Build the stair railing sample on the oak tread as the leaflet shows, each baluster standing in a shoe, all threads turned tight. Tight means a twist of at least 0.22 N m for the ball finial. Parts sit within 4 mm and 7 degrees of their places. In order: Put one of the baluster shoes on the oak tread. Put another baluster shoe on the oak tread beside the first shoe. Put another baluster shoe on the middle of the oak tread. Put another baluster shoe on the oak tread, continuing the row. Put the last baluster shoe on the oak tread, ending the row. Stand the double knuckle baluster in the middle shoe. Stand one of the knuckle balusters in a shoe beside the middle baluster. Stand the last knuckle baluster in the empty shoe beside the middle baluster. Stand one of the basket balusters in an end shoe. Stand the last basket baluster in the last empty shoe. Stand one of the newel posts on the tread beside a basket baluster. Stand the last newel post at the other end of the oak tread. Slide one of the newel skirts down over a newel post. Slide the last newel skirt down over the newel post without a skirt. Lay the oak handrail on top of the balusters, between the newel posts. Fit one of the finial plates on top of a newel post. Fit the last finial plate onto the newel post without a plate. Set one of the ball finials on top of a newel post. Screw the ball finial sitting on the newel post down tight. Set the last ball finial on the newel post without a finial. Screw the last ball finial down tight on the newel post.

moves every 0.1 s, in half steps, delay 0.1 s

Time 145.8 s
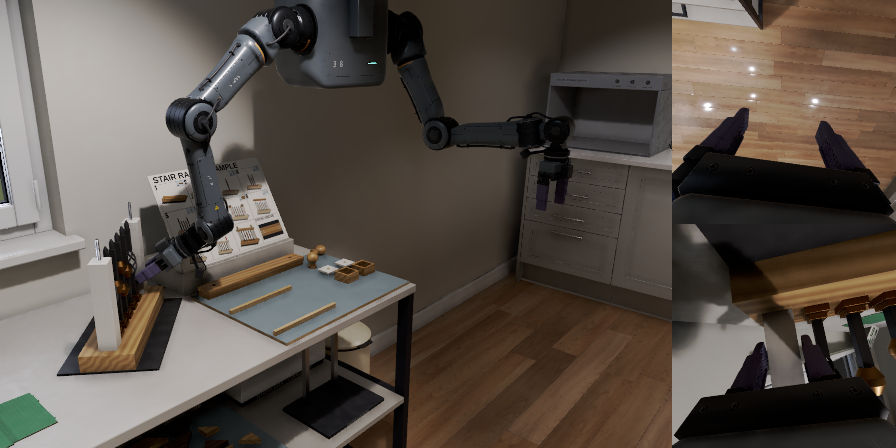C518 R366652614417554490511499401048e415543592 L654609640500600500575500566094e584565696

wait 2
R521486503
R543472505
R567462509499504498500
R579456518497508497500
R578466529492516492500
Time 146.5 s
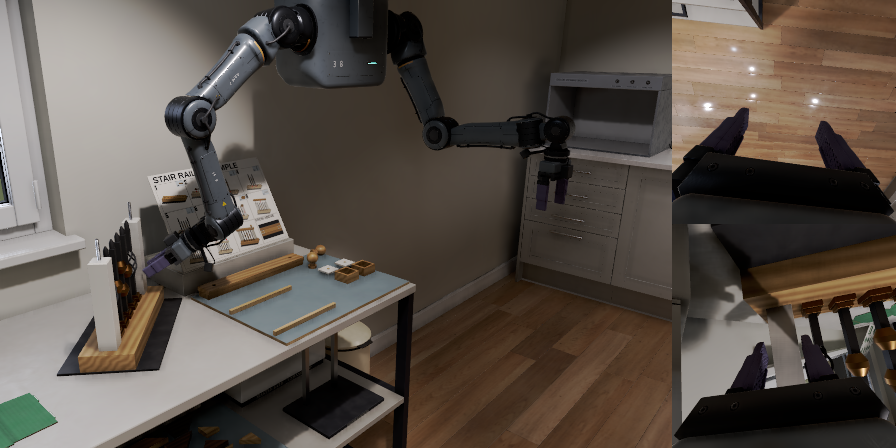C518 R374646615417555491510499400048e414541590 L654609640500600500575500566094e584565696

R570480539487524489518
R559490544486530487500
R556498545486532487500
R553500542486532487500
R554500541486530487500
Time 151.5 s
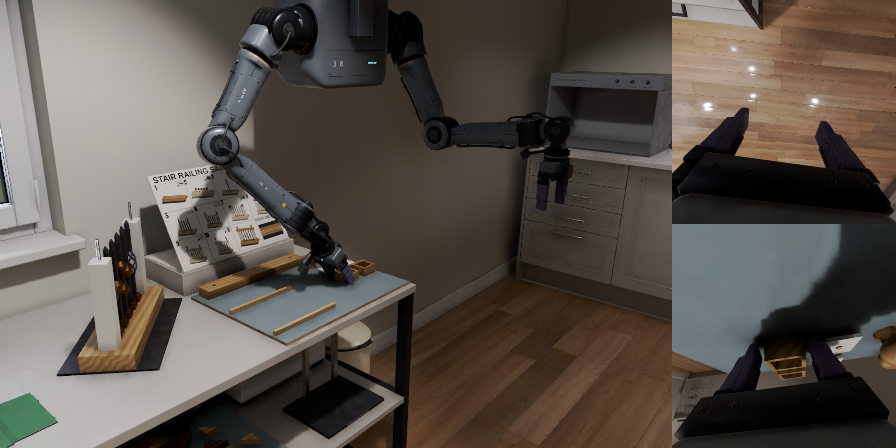C518 R506670653538583541426500567066e425561611 L654609640500600500575500566094e584565697

R500500500500500500476
hold
hold
hold
hold
hold
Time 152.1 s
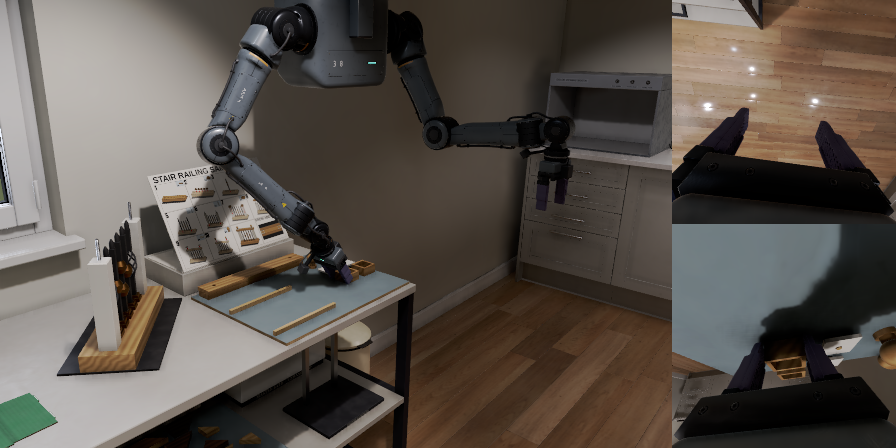C518 R506670653538583541426500567053e425561611 L654609640500600500575500566094e584565696

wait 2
R500474500
R499446498
R495422489498498501500
R492410477496492501500
R482420449492480500500
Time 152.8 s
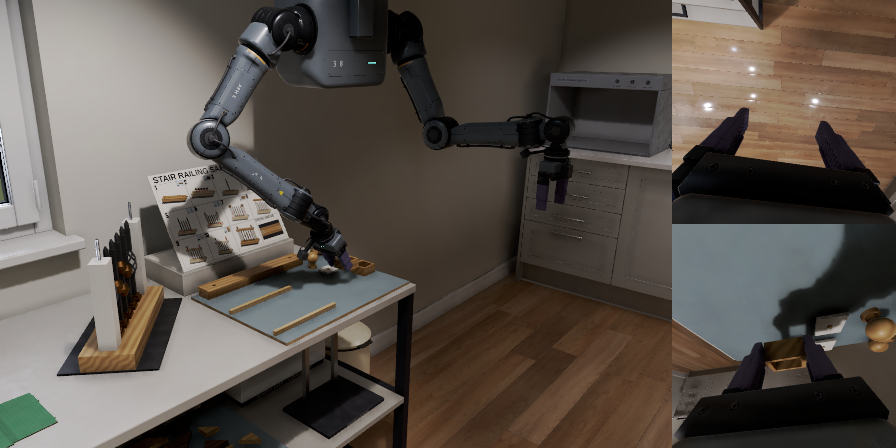C518 R505657652537584540425501566053e420557608 L654609640500600500575500566094e584565696

R475436420486472502500
R469446407485468504500
R465450406485466504500
R463450408485466504500
R461450409486464504500
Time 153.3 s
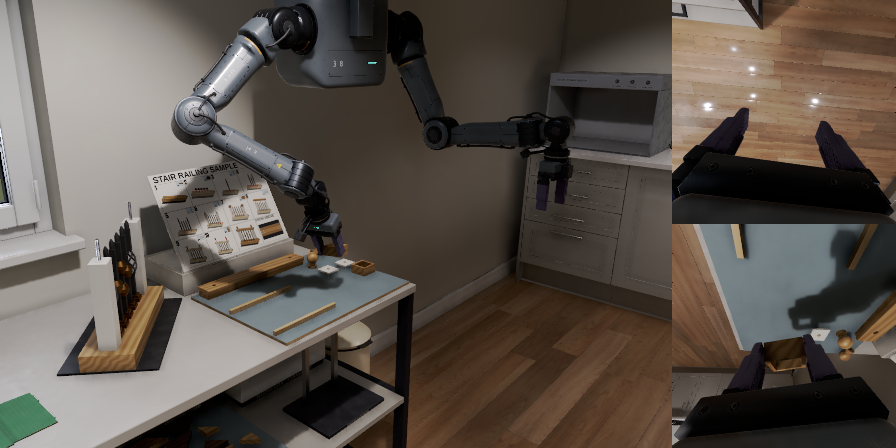C518 R496639628523590536409507540053e415540589 L654609640500600500575500566094e584565696

R457452410486464504500
R455454410486464504500
R453454415489464505500
R451456418489464505500
R447458419491464505500
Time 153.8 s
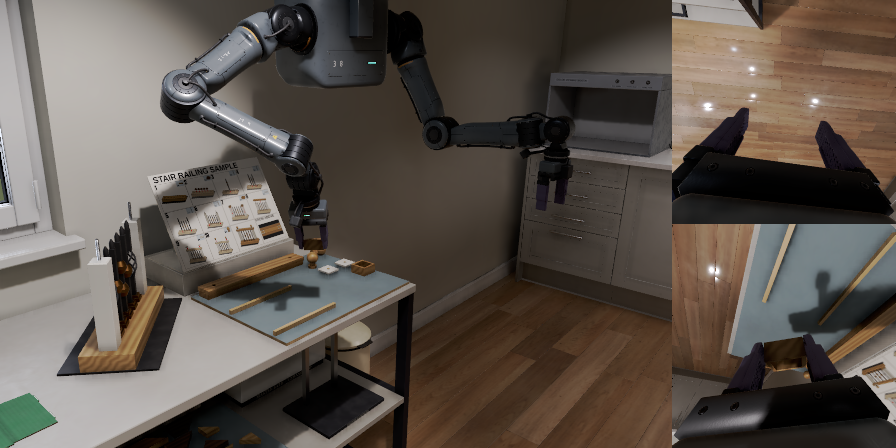C518 R485627606509595531401506509053e413528581 L654609640500600500575500566094e584565696

R444458422491464505500
R443460424493464504500
R441462427493464504500
R438464430493462506500
R435464435495462505500
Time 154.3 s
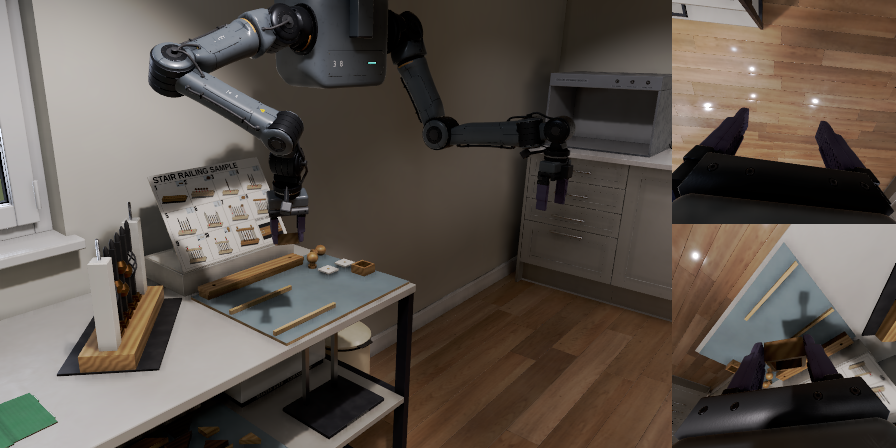C518 R467615583494597523404501470053e409511576 L654609640500600500575500566094e584565696

R434466437498464507500
R432468438498464507500
R429470442498462507500
R427472445500462508500
R426474447500464508500
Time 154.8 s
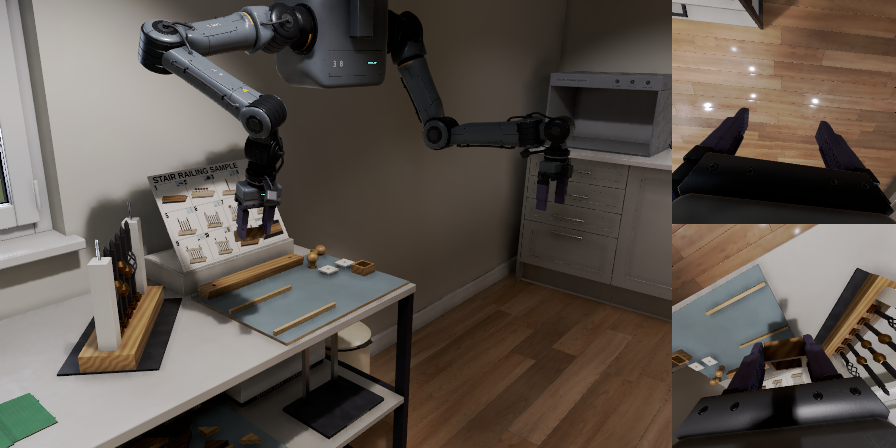C518 R449607568482597518419496442053e405501577 L654609640500600500575500566094e584565696

R425474450502464508500
R419476453503462510500
R418478456503464510500
R419478460505464509500
R417480460505464511500
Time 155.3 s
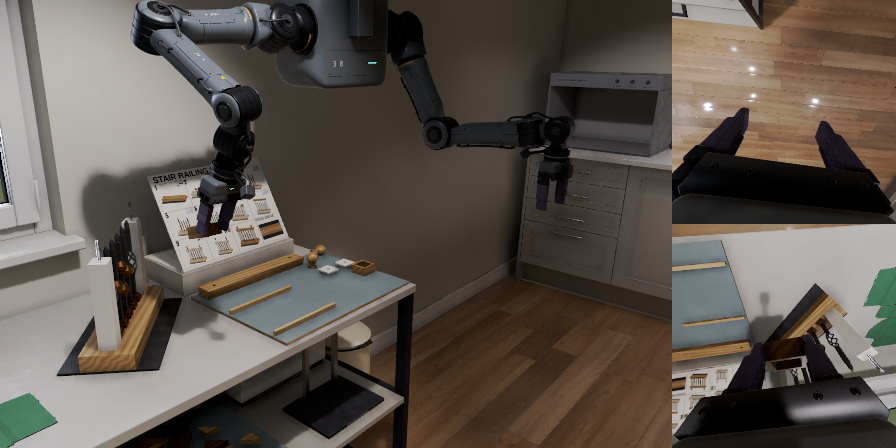C518 R428600555469594512444492417053e402491579 L654609640500600500575500566094e584565696

R415482462505464511500
R415482467505464511500
R413484469506464513500
R411486470506464513500
R412488472507466512500
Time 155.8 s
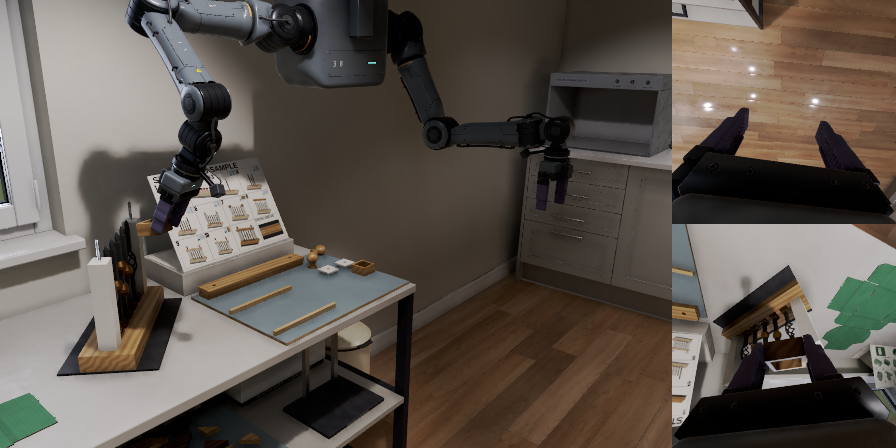C518 R401595545455589503480493402053e400481582 L654609640500600500575500566094e584565696

R410488474508466514500
R411490476508466514500e494482510
R415494477507468512500
R444522484505478509500
R473548493502488506500
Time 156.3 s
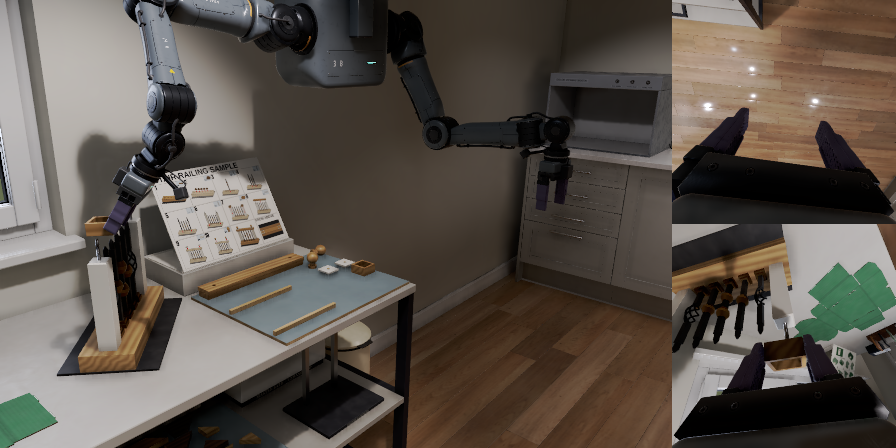C518 R379595539445583495509500400053e399478583 L654609640500600500575500566094e584565696

R496556499
R500546500
R500530500
R502516501
hold
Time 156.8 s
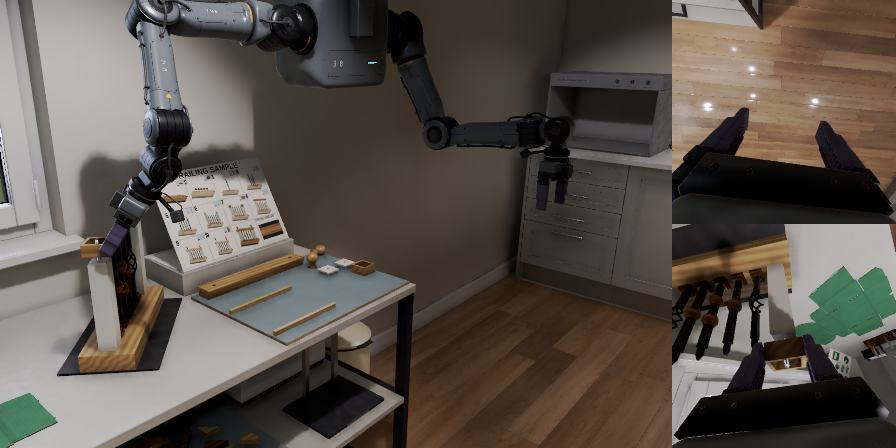C518 R378605539444583494511500401053e400486581 L654609640500600500575500566094e584565696

R500502500
hold
R500500500
hold
R500506500
R498514501
R498514501
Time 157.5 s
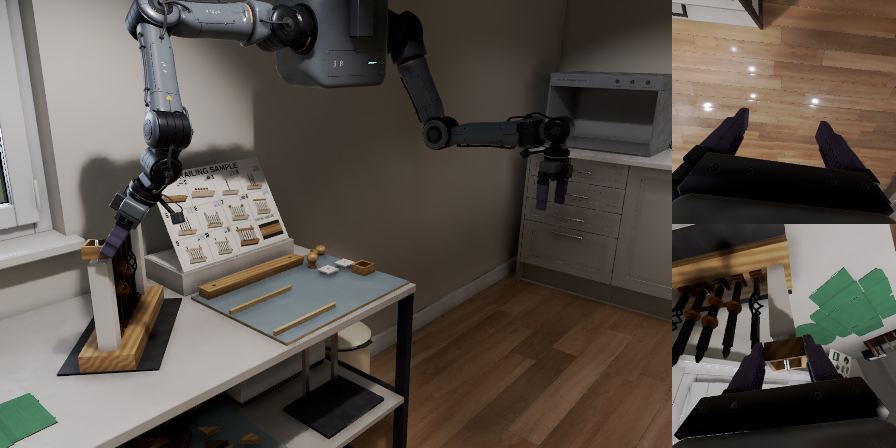C518 R378606539444583494511500401053e400487581 L654609640500600500575500566094e584565696

R500510500
R500512500
R500512500
R501508502
hold
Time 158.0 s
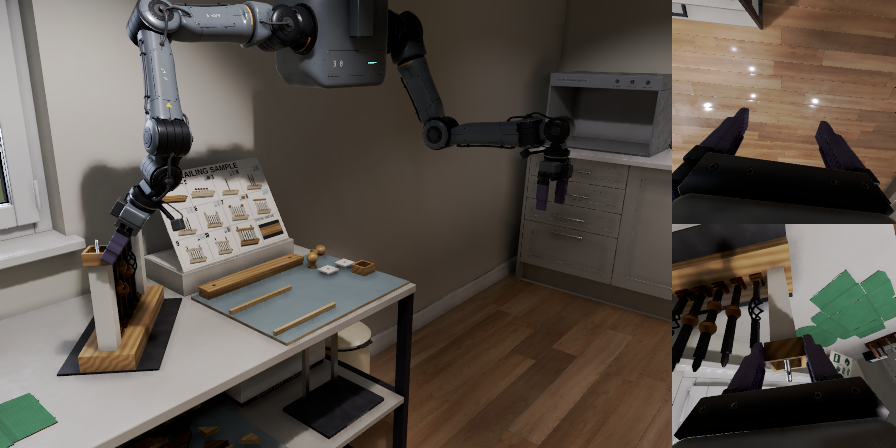C518 R378610539444583494511500401053e400490580 L654609640500600500575500566094e584565696

hold
hold
R500520500
R500544500
R500568500
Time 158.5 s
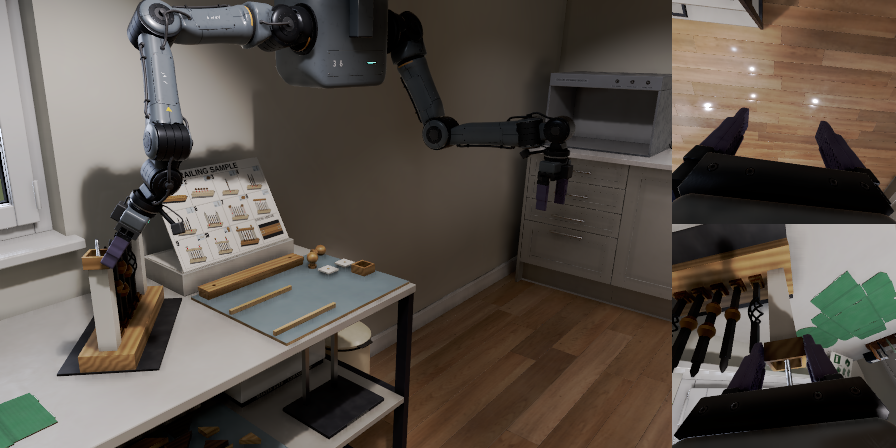C518 R378613539444583494511500401053e401491580 L654609640500600500575500566094e584565696

R500582500500498500500
R502588501
R502590499
R500590500
R502590499
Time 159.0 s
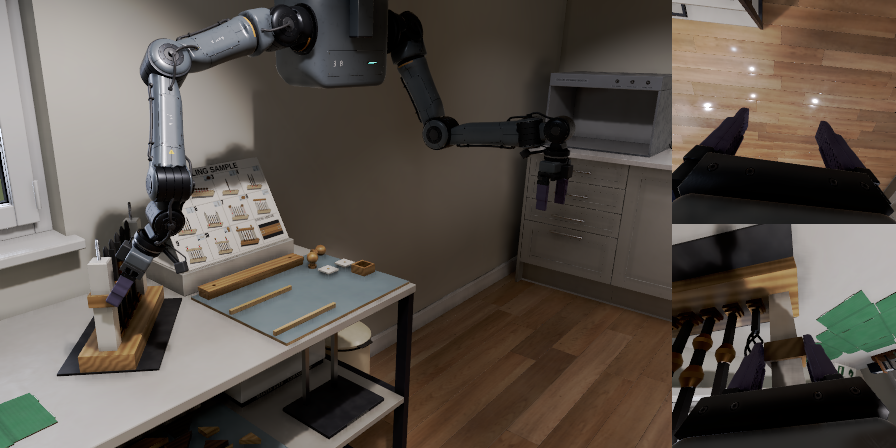C518 R378636539444583494511501401053e405512580 L654609640500600500575500566094e584565697

R502588499
R502586499
R502572499
R502554501
R500530500
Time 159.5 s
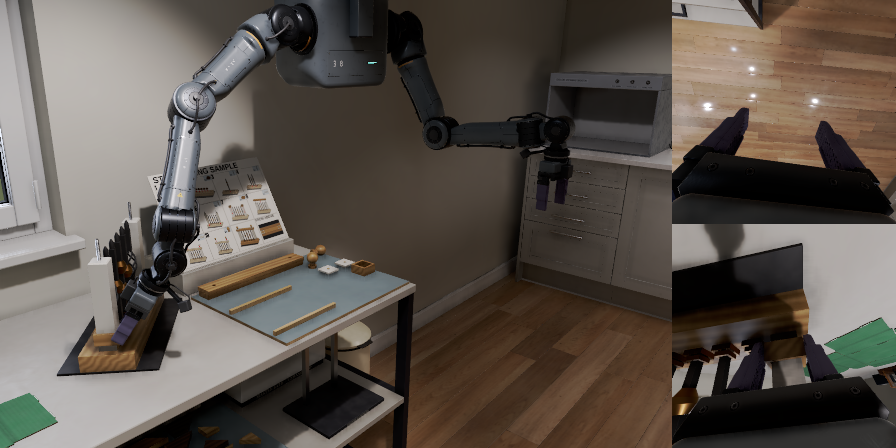C518 R378658539444583494512500401053e417535583 L654609640500600500575500566094e584565697

R500512500500500500510e519512495
R500504500500500500506
hold
hold
hold
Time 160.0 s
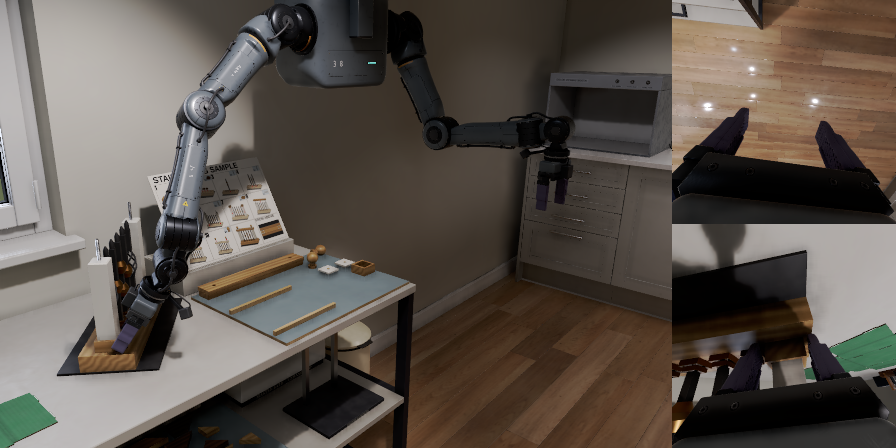C518 R378661539444583493512500401059e422539583 L654609640500600500575500566094e584565697

hold
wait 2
R515480500
R530458504500502500500
R546440510499504498500
R562436525498508494507
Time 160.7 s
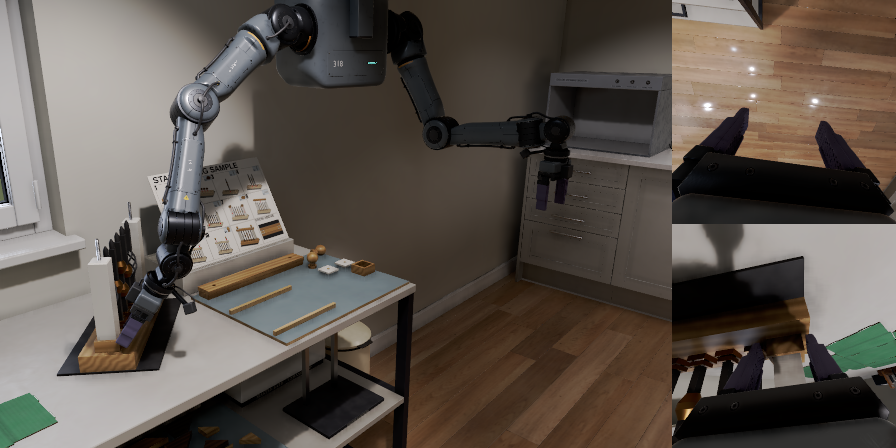C518 R383655540444583494511500401059e415530580 L654609640500600500575500566094e584565696

R571456547497518488500
R574480567495528483500
R576494577493532481500
R576496577493532483500
R576498577495532483500
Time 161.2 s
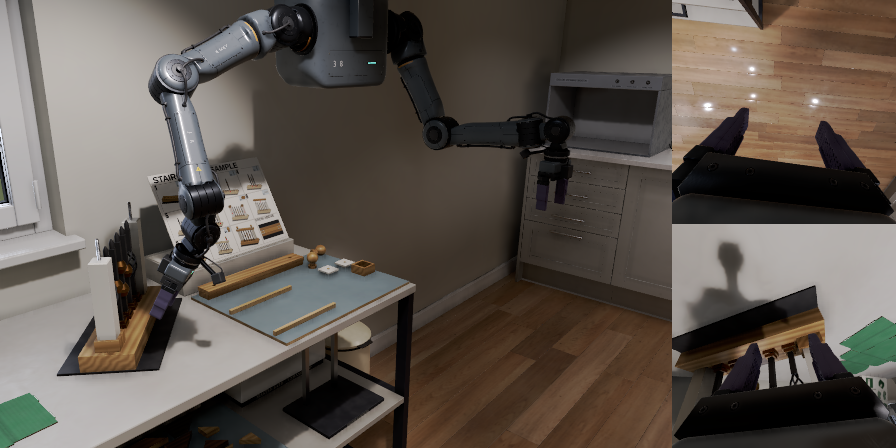C518 R401647553454589499492495400066e408519580 L654609640500600500575500566094e584565696

R576498575495534483500
R576498575496534485500
R576500575496534486500
R575500573496536486500
R573500574499536488500
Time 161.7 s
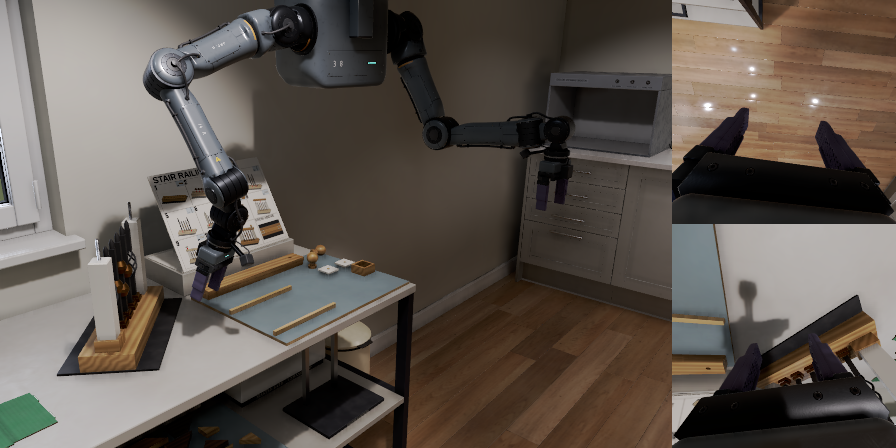C518 R422646573468595506461493408066e406517581 L654609640500600500575500566094e584565696

R573500574499534488500
R573502574499536490500
R571502572502536491500
R570502570502536491500
R570504570502536493500
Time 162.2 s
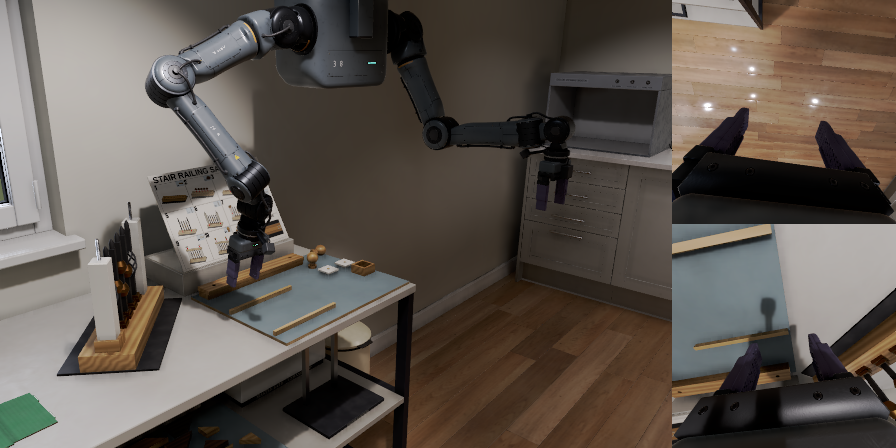C518 R442646593481597514432497427066e406521583 L654609640500600500575500566094e584565697

R569506571504536493500
R570504568504536493500e515532509
R567504567505536495500
R567506565507536496500
R565506565507536496500
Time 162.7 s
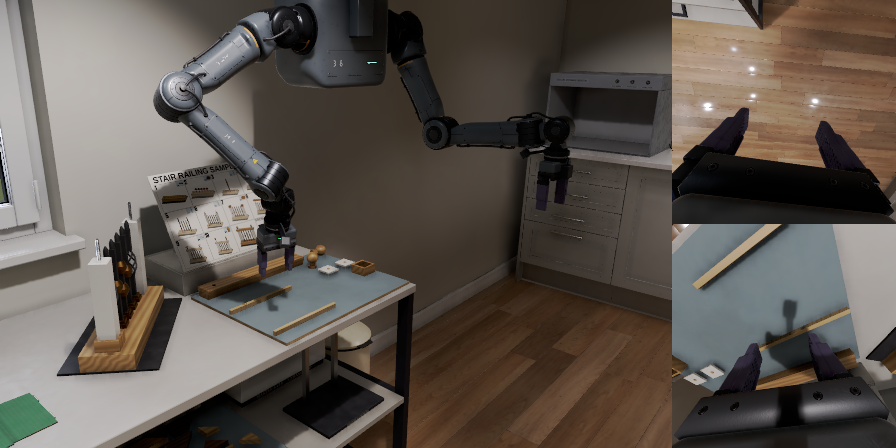C518 R462647612494598521411504455066e410530586 L654609640500600500575500566094e584565697

R565506564507536496500
R563506564510536497500
R562506562510534497500
R562506560510534497500
R560508561512534499500
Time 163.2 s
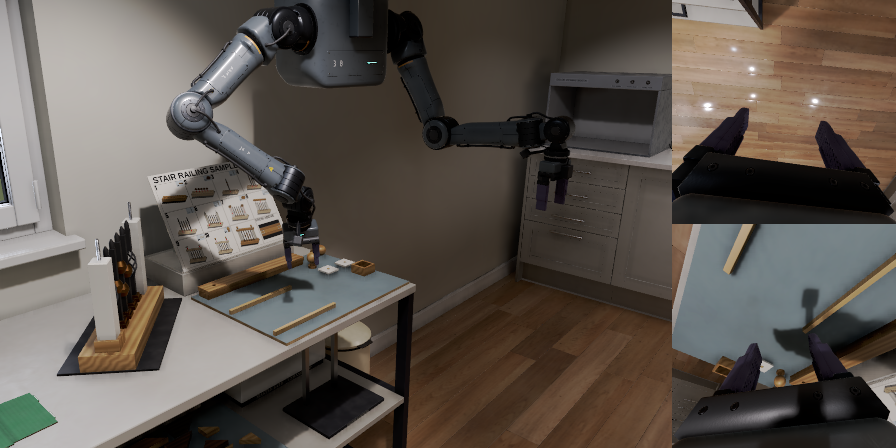C518 R479649630505596529401509488066e414542592 L654609640500600500575500566094e584565697

R559508559512534499500
R561508556512536499500
R559508557512536499500
R557510557514534498500
R556510555514534498500
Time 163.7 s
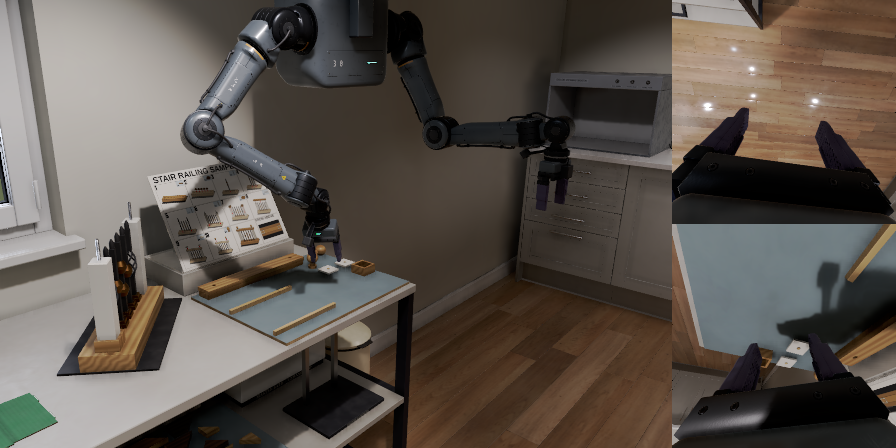C518 R496651646517592536403509522066e419553601 L654609640500600500575500566094e584565697

R556508553514534498500
R556508553514534498500
R553510552515534500500
R553508550515532500500
R545508544512526499500
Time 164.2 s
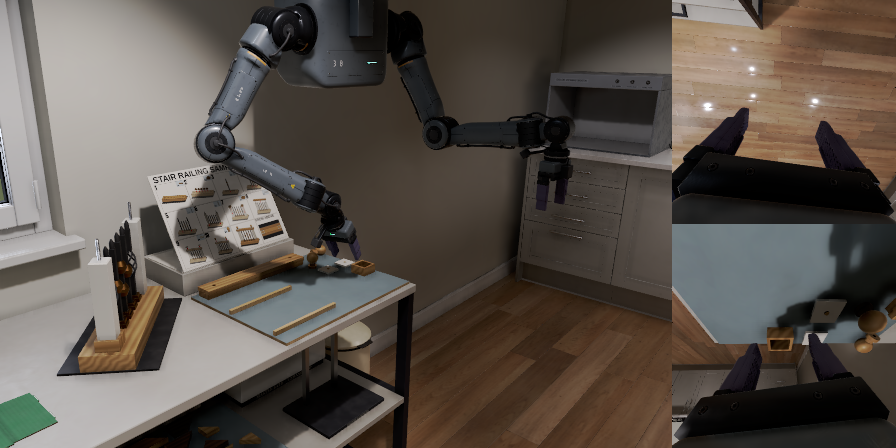C518 R511654661530586541416504553066e423561613 L654609640500600500575500566094e584565697

R533506532508520500500
R520502520506514500500
R511502510502508499500
hold
hold
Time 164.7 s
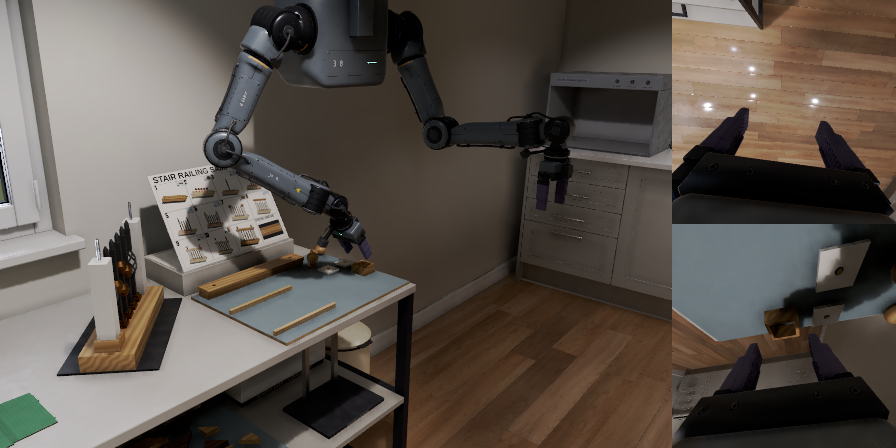C518 R520655668538583541426500568066e426565621 L654609640500600500575500566094e584565696

hold
R499516498
R500534500
R500548500502500499500
R498554499
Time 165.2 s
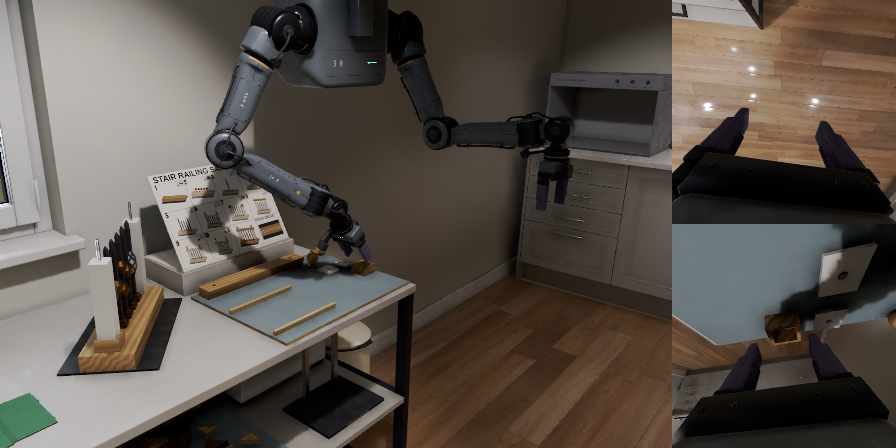C518 R520659668538583541426500567066e428566622 L654609640500600500575500566094e584565697

R498548499
R500536500
R500518500
R500504500
hold
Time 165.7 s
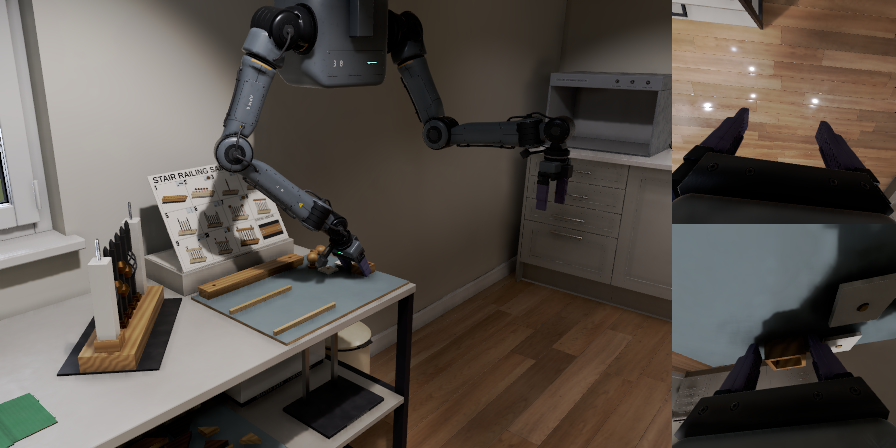C518 R520670668538583542426500567066e433568624 L654609640500600500575500566094e584565697

R500500500500500500476
R500502500
hold
hold
hold
hold
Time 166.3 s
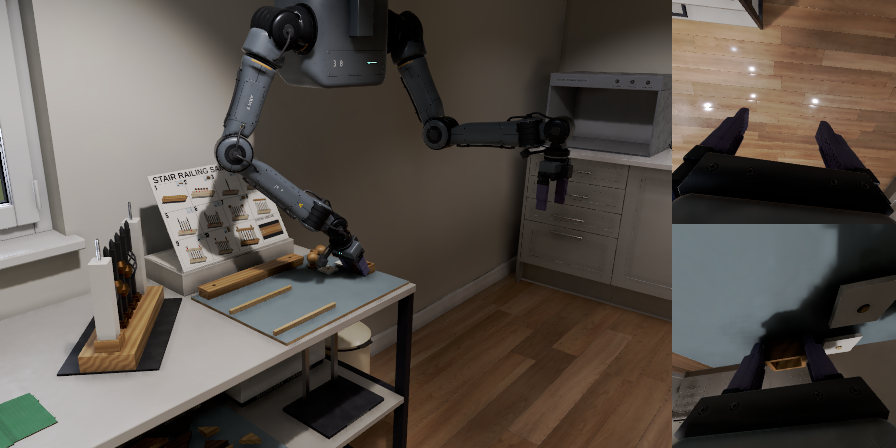C518 R519670668538583542426500567054e433568624 L654609640500600500575500566094e584565697

hold
hold
R500474500
R498446499500498500500
R486422495500494500500
R475408492500488500500
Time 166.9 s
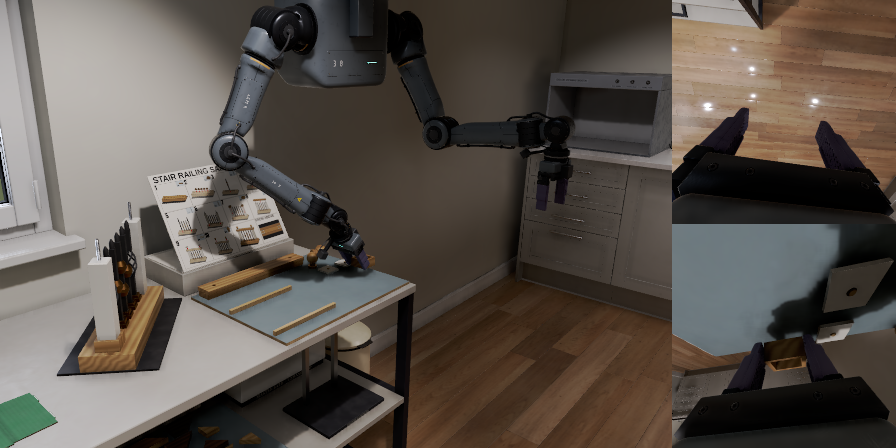C518 R519662668537583542425500567053e430567623 L654609640500600500575500566094e584565696

R451420486500478500500
R430440479500466500500
R419452474500462500500
R418456472500462500500
R417458475502460501500
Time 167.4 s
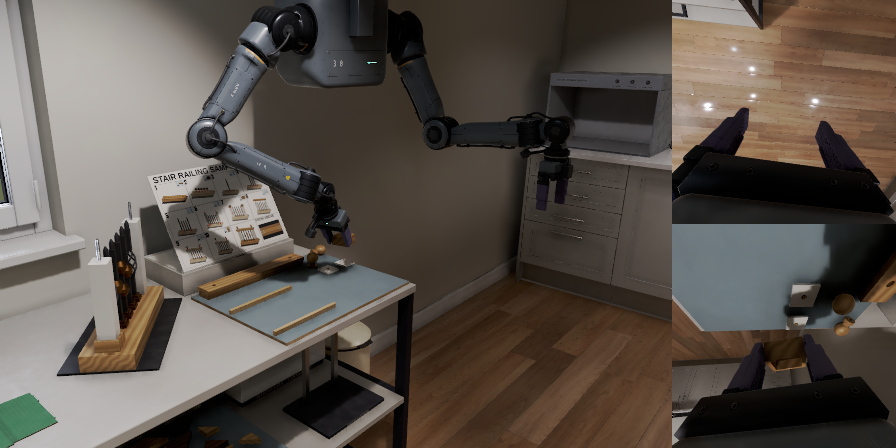C518 R502643663526583549411501545053e419557610 L654609640500600500575500566094e584565696

R417458475502460501500
R416458473500460500500
R414460473500460500500
R416462473501462502500
R418462472501462502500
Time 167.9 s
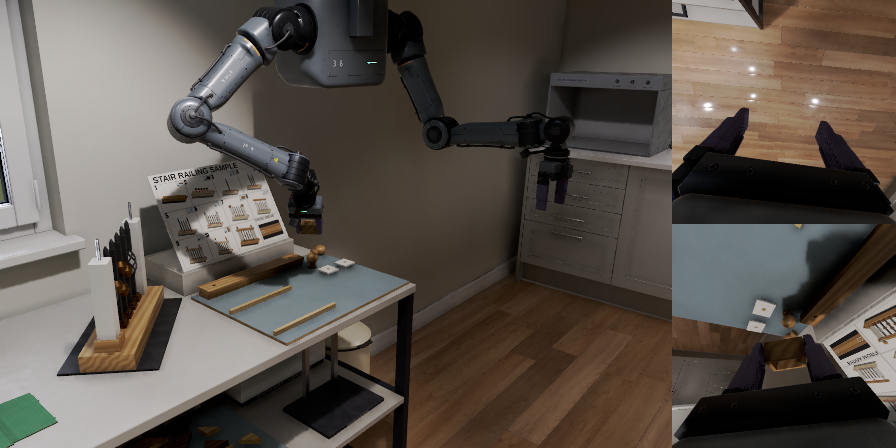C518 R477631655503583556400500506053e411541594 L654609640500600500575500566094e584565696

R416462471500462500500
R416464471500462500500
R416464471501462502500
R418464470501462502500
R418466470500462500500
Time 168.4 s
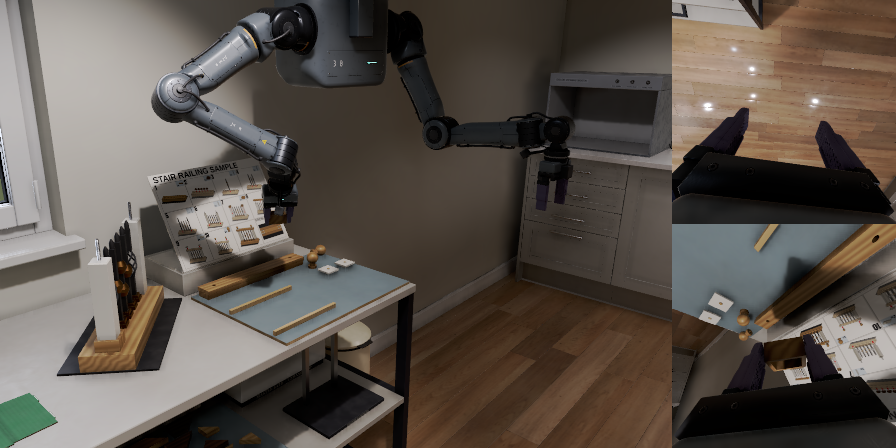C518 R456621648485583554404500473053e407530588 L654609640500600500575500566094e584565696

R418466470502462499500
R418466470501462502500
R418468470500462500500
R417470468500462500500
R417470468500462500500
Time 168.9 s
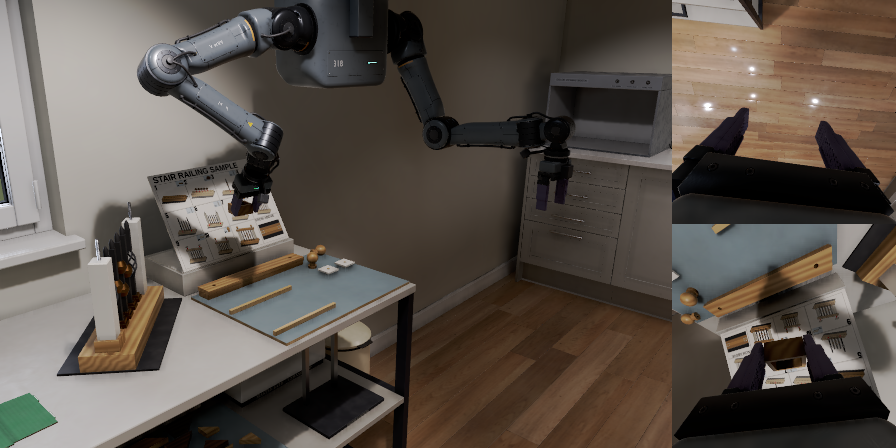C518 R431611639465583544422500438053e401510583 L654609640500600500575500566094e584565696

R417470468500462500500
R417470468501462502500
R419470468501462502500
R421472467500462500500
R419474468500462500500
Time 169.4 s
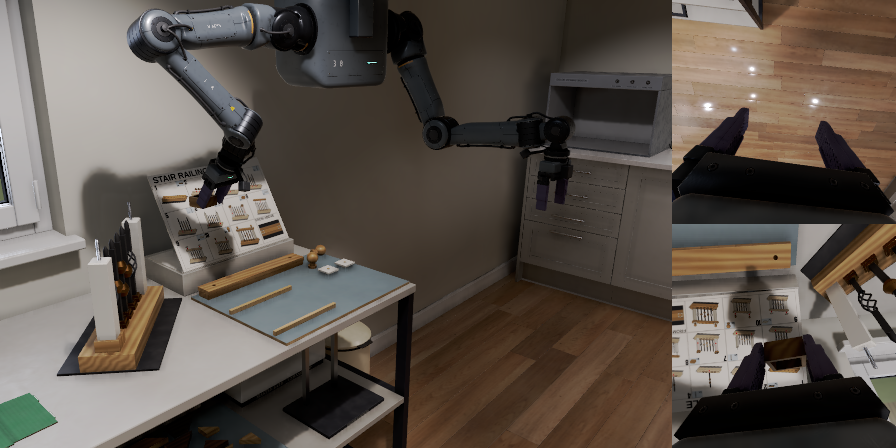C518 R411604631453583530447500415053e400496581 L654609640500600500575500566094e584565696

R418474466500462500500
R420474465500462500500
R421476467499462498500
R421478467499462498500
R423476467499462498500
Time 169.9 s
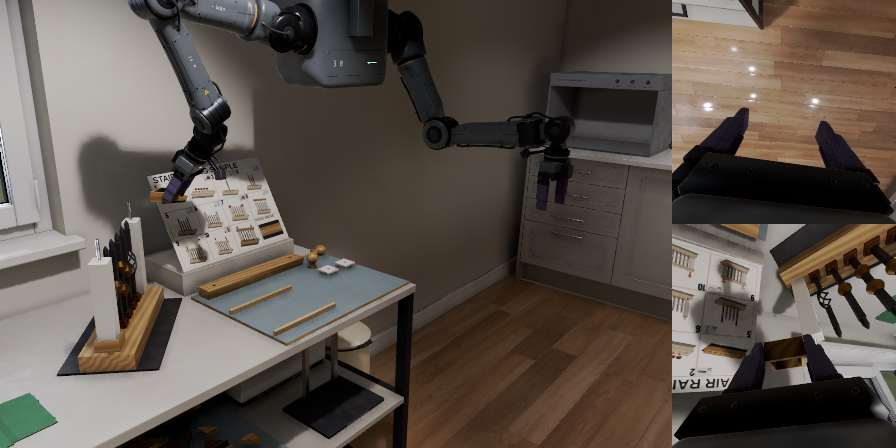C518 R386597621445583509484500401053e404472579 L654609640500600500575500566094e584565696

R423478467500462500500
R427486466500464500500
R450514476499474498500
R478544487498486499500
R495554497
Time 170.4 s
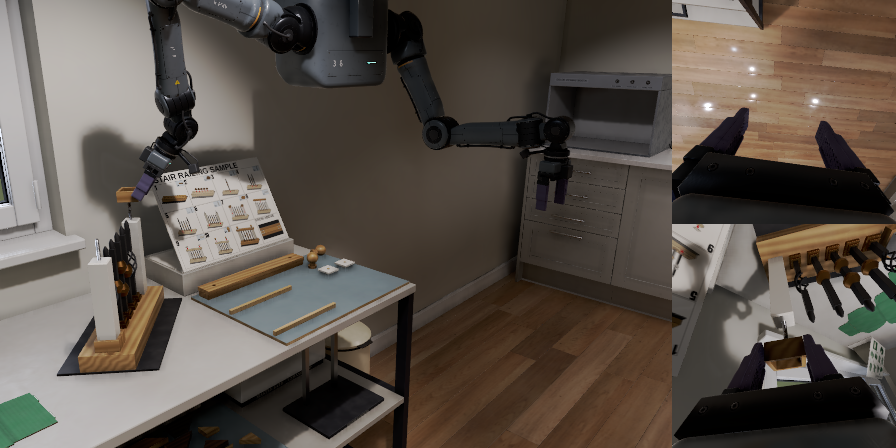C518 R370596614445583495510500400053e406467579 L654609640500600500575500566094e584565696

R500546500
R502530499
R502516499
R500506500
hold
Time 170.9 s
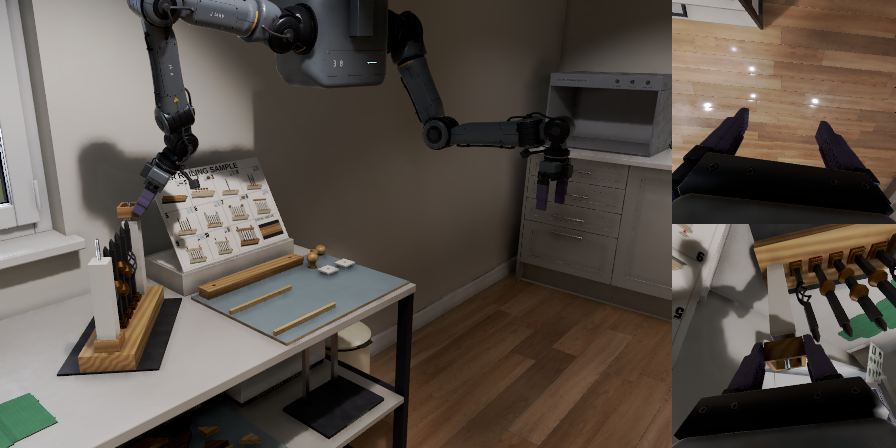C518 R370605614445583494511499401053e402477580 L654609640500600500575500566094e584565697

hold
R500506500501500502500
R500512500
R500514500
R499512498500498500500
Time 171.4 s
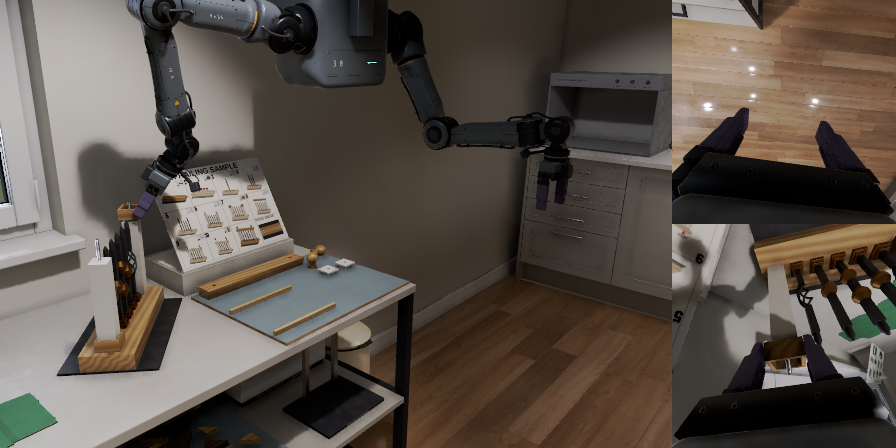C518 R370607614444583494511500401053e401479580 L654609640500600500575500566094e584565697

R499512498
R500512500
hold
hold
hold
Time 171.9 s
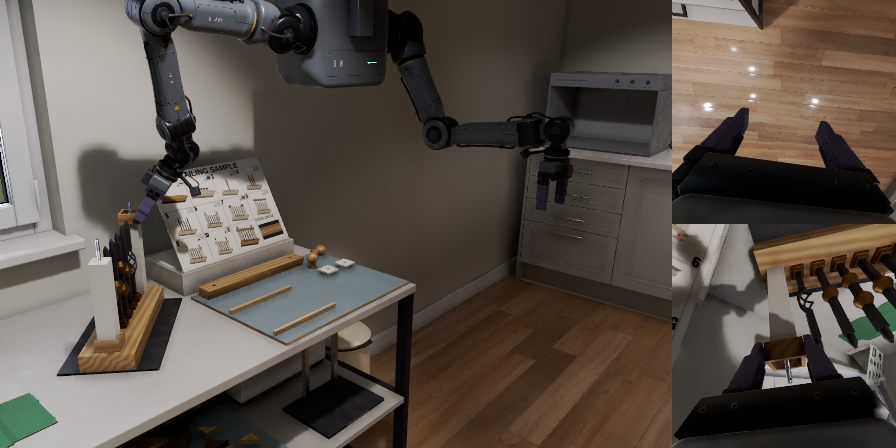C518 R370610614444583493511500401053e401482581 L654609640500600500575500566094e584565697

R501520502
R501544502
R501568502
R500582500
R502588499
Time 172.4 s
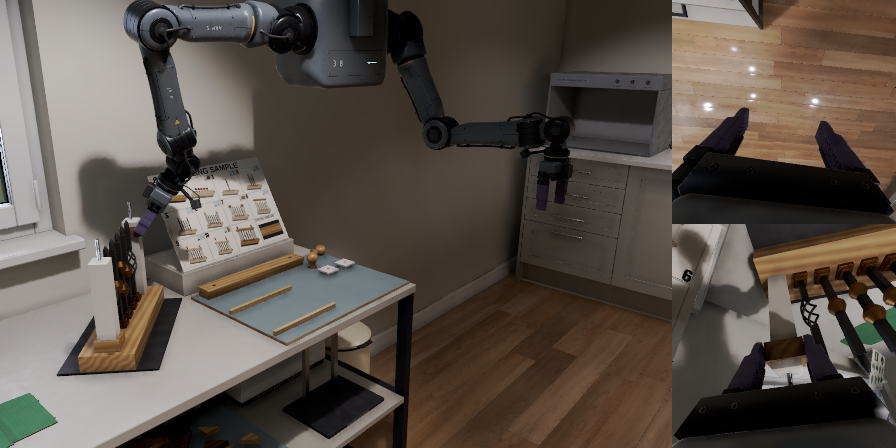C518 R370621614444583493512500401053e398490582 L654609640500600500575500566094e584565697

R502590499
R500590500
R501588502
R502588501
R502586499
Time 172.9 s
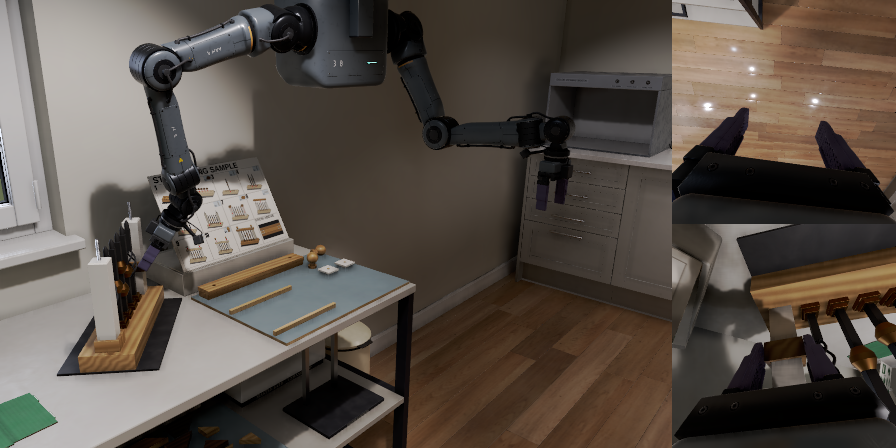C518 R370648614444583493511500401053e397517591 L654609640500600500575500566094e584565697

R502570499
R500550500
R500528500
R500512500500500500510
R500504500500500500506
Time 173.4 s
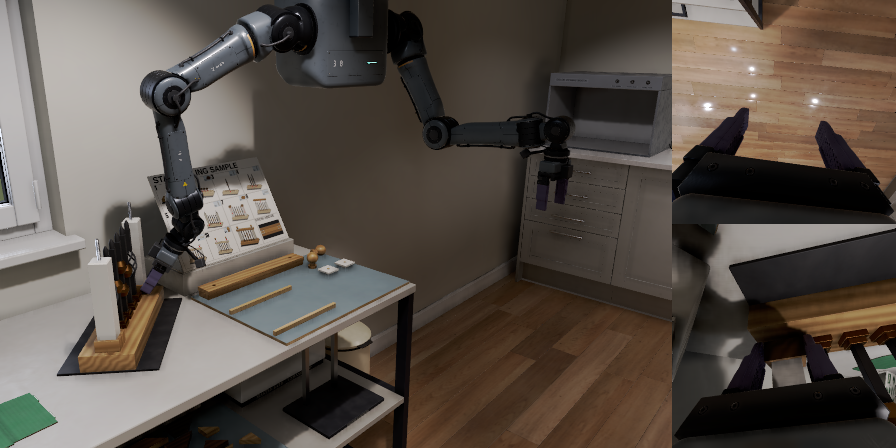C518 R370661614444583493511500401053e399528596 L654609640500600500575500566094e584565697

hold
hold
R500500500
hold
hold
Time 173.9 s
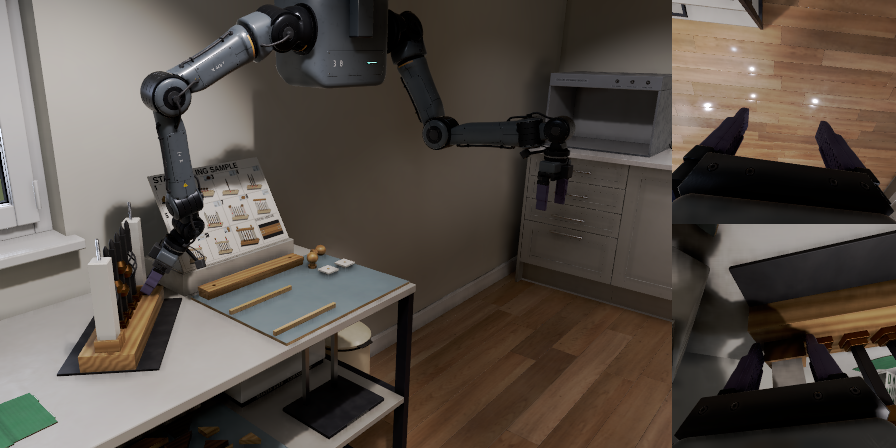C518 R370661614444583493511500401059e399528596 L654609640500600500575500566094e584565696

hold
R513480503
R530456504500502500500
R546440509497506497500
R554436515494514493509
R549450522491522490500
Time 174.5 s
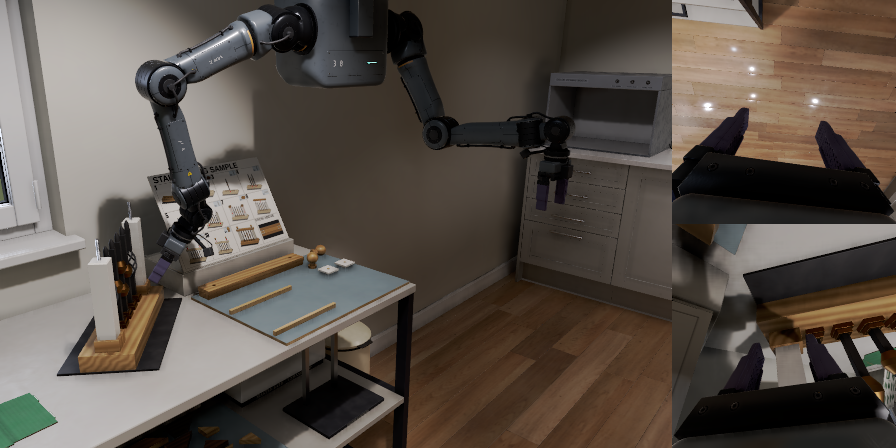C518 R379649616446584494506497400059e398519591 L654609640500600500575500566094e584565696

R541470522486528487500
R536482526486532487500
R532486527486532487500
R533488522486532485500
R531488523486532487500
